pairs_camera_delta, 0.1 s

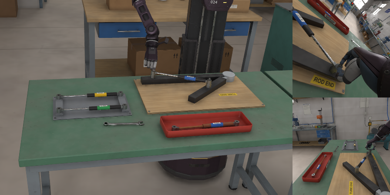R 34 -137 1861, -6 88 48, 1 48 -88, 4, tips 15 26 91, 15 50 92, 5 36 62, -8 34 55, -18 32 50. Base. Camera 843, 6 -87 -48

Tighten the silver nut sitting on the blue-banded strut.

position x=-1 y=+0 z=+0 rotation rx=-0.2 ry=+3.3 rz=+1.7 grip=-4 thumb thumb_x=+0 thumb_y=+4 thumb_z=-3 index index_x=+0 index_y=-4 index_z=-4 middle middle_x=+0 middle_y=+0 middle_z=-2 ring ring_x=+0 ring_y=+0 ring_z=-2 little little_x=+0 little_y=+1 little_z=-1 | base forward=+0 left=+0 turn_left=+0.0
